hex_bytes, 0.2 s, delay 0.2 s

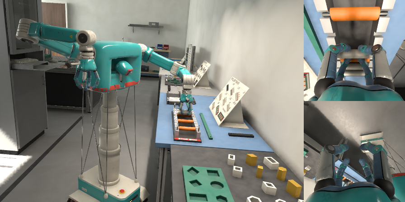R -278 256 1075, 0 100 -1, -2 1 100, 42, tips 0 -28 123, 28 0 123, 0 27 123, -28 0 123. L 242 484 1480, 1 100 0, -75 1 -66, 28, tips 0 21 122, 21 0 122, 0 -21 122, -21 0 122. Base. Camera 559, 2 27 96, 100 -6 0

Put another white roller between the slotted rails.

800800800800800800AA48008008008008008008008008008008008007FB7FC86F800800800E60800800800800800800800800800800800800800800800
